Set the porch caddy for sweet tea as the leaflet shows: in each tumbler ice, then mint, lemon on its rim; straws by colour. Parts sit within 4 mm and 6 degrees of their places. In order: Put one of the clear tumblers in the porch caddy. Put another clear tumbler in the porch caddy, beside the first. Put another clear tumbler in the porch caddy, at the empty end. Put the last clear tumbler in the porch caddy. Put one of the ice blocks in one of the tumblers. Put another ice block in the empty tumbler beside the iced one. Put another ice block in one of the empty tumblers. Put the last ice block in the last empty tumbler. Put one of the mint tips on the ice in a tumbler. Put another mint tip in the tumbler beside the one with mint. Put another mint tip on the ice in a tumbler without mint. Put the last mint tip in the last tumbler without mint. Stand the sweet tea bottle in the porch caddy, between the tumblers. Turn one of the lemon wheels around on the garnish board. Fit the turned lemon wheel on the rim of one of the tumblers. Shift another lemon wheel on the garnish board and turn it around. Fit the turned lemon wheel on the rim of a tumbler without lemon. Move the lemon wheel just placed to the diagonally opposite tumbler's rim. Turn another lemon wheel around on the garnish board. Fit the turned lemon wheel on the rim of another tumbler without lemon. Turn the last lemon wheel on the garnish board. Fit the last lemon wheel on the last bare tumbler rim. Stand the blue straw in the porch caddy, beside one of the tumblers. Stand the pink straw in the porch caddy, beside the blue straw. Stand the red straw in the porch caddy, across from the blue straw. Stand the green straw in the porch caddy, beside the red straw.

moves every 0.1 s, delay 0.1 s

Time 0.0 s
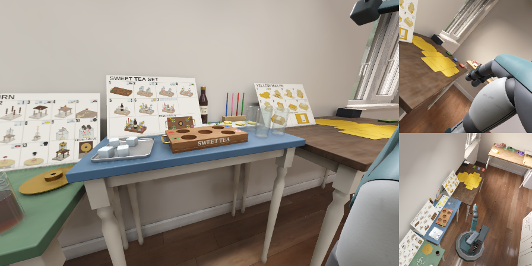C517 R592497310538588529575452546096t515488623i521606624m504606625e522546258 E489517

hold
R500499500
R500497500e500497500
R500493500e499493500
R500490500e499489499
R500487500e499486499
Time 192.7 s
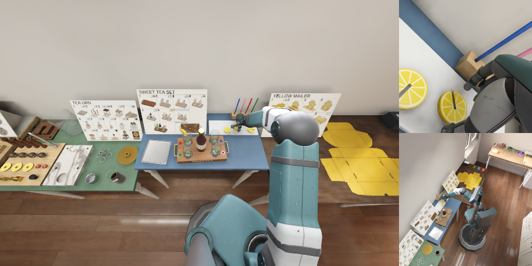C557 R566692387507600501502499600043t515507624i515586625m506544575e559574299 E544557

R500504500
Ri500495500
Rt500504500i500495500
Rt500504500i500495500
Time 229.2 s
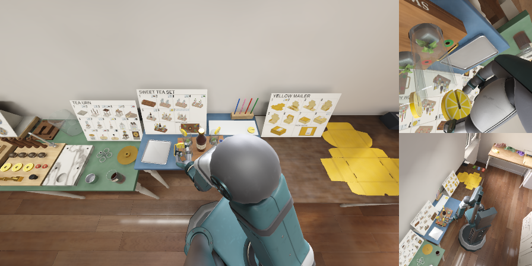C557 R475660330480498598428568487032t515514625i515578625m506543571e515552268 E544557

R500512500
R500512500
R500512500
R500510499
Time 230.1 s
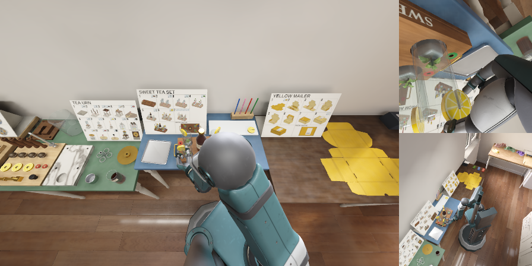C557 R475668330480498598428568487032t515513625i515578625m506543571e511558274 E544557

Ri500499500
Rt500499500i500501500
Rt500497500i500504500
Rt500495500i500506500
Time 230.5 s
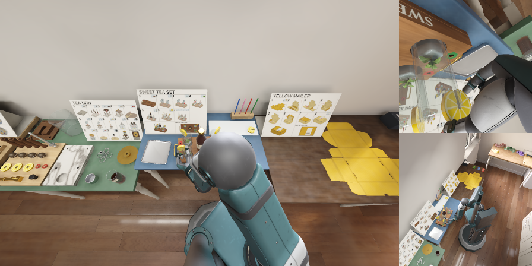C557 R475668330480498598428568487033t515513625i515578625m506543571e511558274 E544557

Rt500495500i500507500m500500501
Rm500500502
Rt500499500m500500503
hold
R500499500497501500500
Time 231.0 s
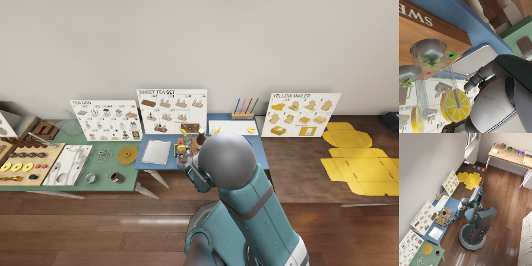C557 R475668330480498598428568487042t515508625i515586625m506543573e511558274 E544557

R500498499493502500500
R500497499490503501500
R499497499488504501500
R499497500488504500500
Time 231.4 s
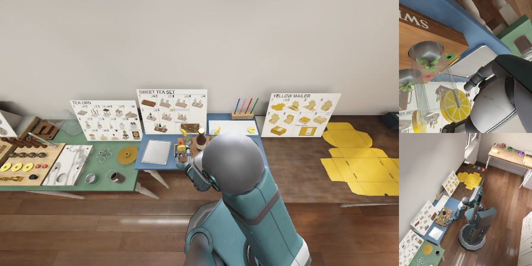C557 R475667330483506598427567483042t515508625i515586625m506543574e513555271 E544557

R499497499488504500500
R499497499488505500500
R499497500489505500500
R499497500489505499500
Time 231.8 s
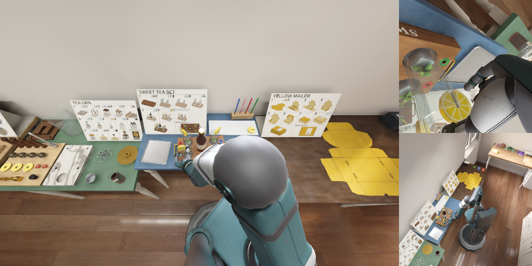C557 R475667330489523597426563477042t515508625i515586625m506543574e517550266 E544557

R499497500489505499500
R499497500489506499500
R498497500489506499500
R498497501489506499500
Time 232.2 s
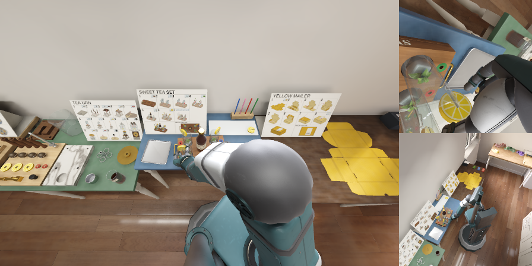C557 R475666330497538592424559473042t515508625i515586625m506543574e520546262 E544557

R498497501489507499500
R499497501489507499500
R499497501489507499500
R498498502489507499500
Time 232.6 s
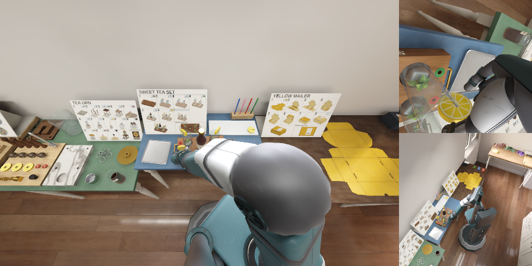C557 R475666330507554584422555471042t515508625i515586625m506543574e522544260 E544557

R498498502489508498500
R498498502489508498500
R498498502489508498500
R498498502489509498500
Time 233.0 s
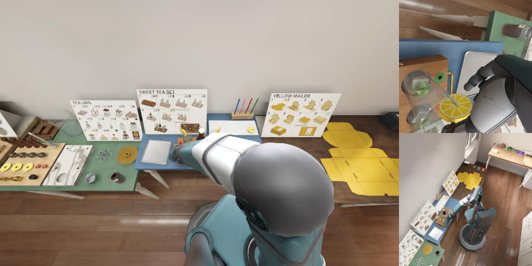C557 R474665330516565574420553471042t514508625i515586625m506543574e522544260 E544557

R499499502489509497500
R499499503490509497500
R498499503490510497500
R498499503489510496500
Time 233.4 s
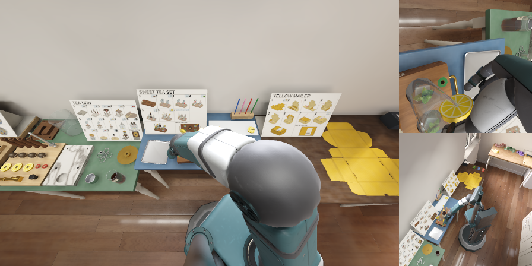C557 R474665331528575561419552473042t514508625i515586625m506543574e520546262 E544557

R498499503490510496500
R499500503490511496500
R499500503490511496500
R499501504490511495500
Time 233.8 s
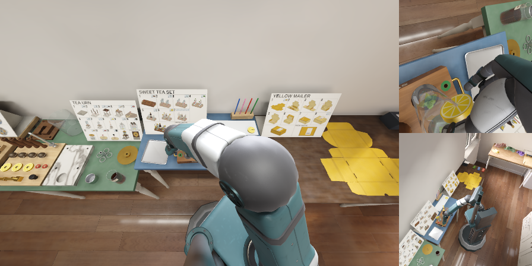C557 R474665331540581543418553478042t515508625i515586625m506543574e518549266 E544557

R499501504490512495500
R499501504490512494500
R499501503491511494500
R500501503492510495500
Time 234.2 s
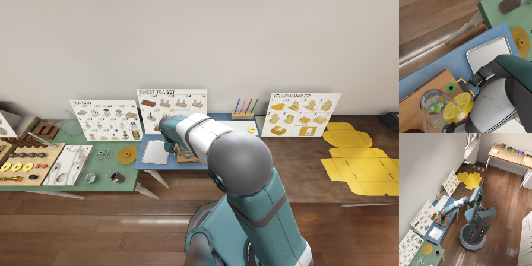C557 R474666332552582523419556484042t514508625i515586625m506543574e514555272 E544557

R500501502494509496500t500503500i500495500
R500501501497505497500
hold
R500500500500500500500t500502500i500495500
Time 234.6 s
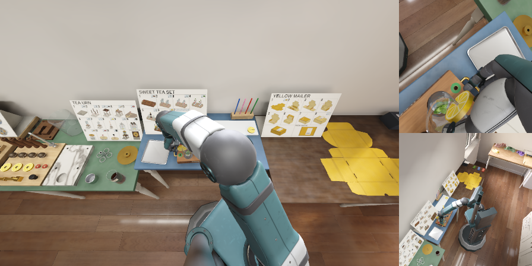C557 R474666332559580509421560488038t514510625i515582625m506543574e512559275 E544557

Rt500503500i500495500
Ri500495500
Rt501503500i501500500
Rt501503500
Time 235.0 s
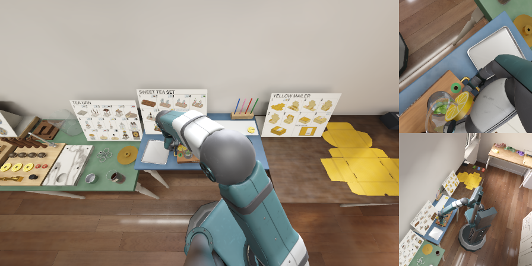C557 R474666332559580509421560489033t514512625i515578626m506543574e512560276 E544557

Rt501501500i501497500
Ri500495500m500500498
R500498500t500501499
R500493500t500502499m500500497
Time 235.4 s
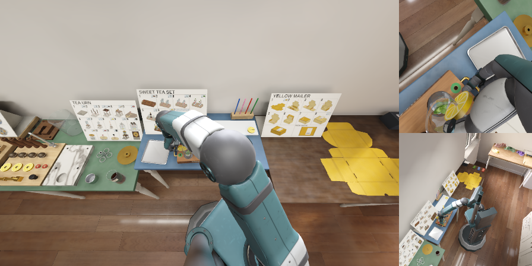C557 R474666332559580509421560488032t515513625i516577626m506543574e512560276 E544557

R500487500
R501484500
R501483500
R500481500
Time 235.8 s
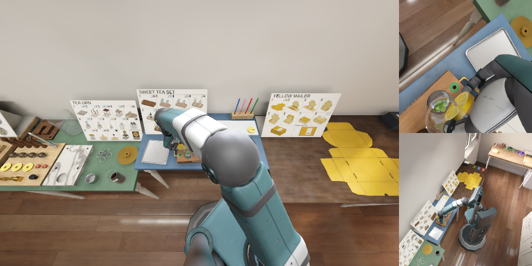C557 R474662333559580509421560489032t515513624i515577626m506543571e513558274 E544557

R500479499500499500500
R501479497500494500500
R502482495500487500500
R503491493500478500500
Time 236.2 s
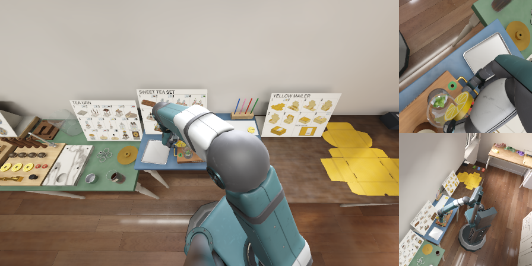C557 R474653332559580511421560486032t515513624i515576626m506543571e515554271 E544557

R505502491499471499500
R506510490499469499500
R506514490500469500500
R505512492500475500500
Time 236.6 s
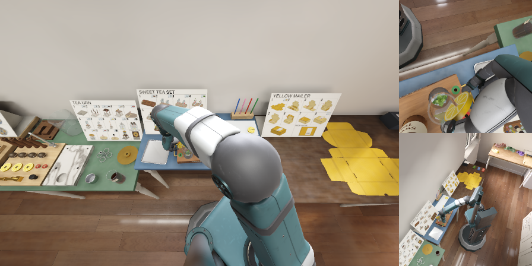C557 R476654329549580535435560453032t515513624i515576626m506543571e516550267 E544557

R503508494500483500500
R501504497500491500500
R501501499
hold
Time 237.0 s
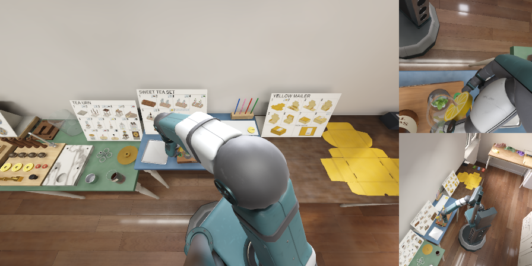C557 R477657327540580545447560440032t515513624i515576626m506543571e517550266 E544557

hold
R500502500500498500500
R500504499500495500500
R501506498500495500500
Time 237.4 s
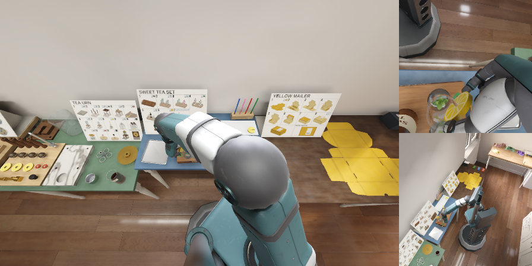C557 R477657328539580546448560439032t515513624i515576626m506543571e516550266 E544557

R501508498500496500500
R501509499
R500510500
R500511500
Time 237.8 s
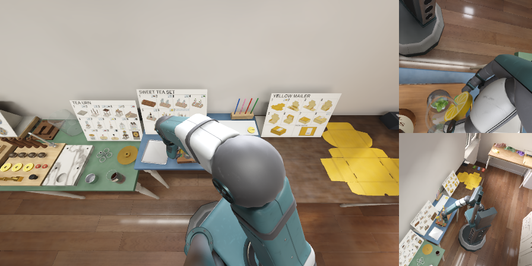C557 R477661327537580548451560437032t515513624i515576626m506543571e516551267 E544557

R500511500
R500510500
R500509500
hold
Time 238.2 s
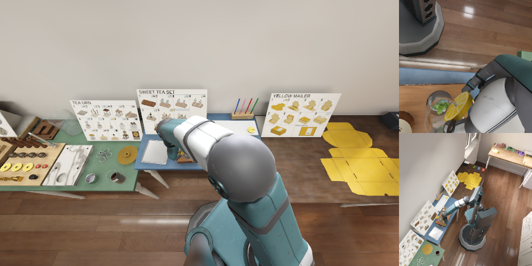C557 R477665327537580548451560437032t515513624i515576626m506543571e514552269 E544557

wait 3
R500500500
Rt500501500i500499500
Rt500499500i500501500
Rt500496500i500503500
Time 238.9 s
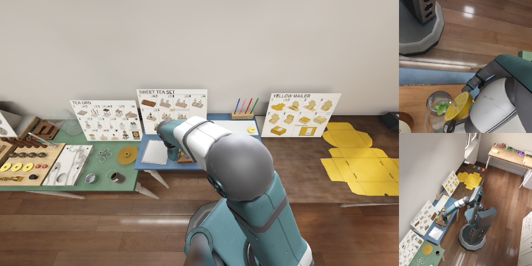C557 R477666327537580548451560437033t515512624i515577626m506543571e514553269 E544557

Rt500494500i500505500
Ri500509500m500500502
Rt500498500i500507499
Ri500504499m500500503
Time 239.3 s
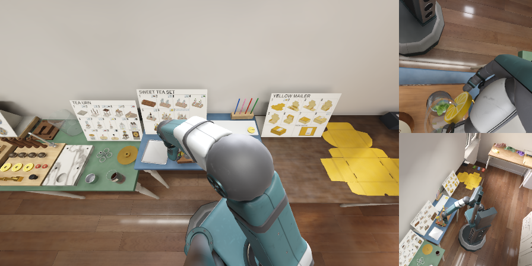C557 R477666327537580548451560437041t515507624i515584626m506543572e514553269 E544557

R500498499
R498490496500499500500t500501500
R495479493500498500500t500500501
R494470491500497500500
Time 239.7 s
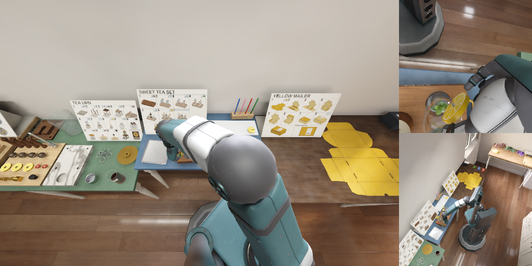C557 R476663326536580548452560436042t515508624i515586625m506543574e514552268 E544557

R496464493500499500500t500499500
R507460499501506501500
R520458506502514502500
R537460512504525504500
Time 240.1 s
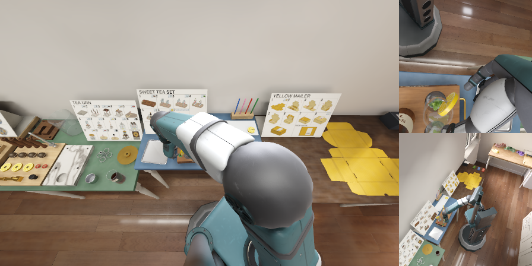C557 R477648325537580548449560439043t515507624i515586625m506543574e519546262 E544557

R549464516505534506500
R554469519506538507500
R555475520506539507500
R555481522506539507500
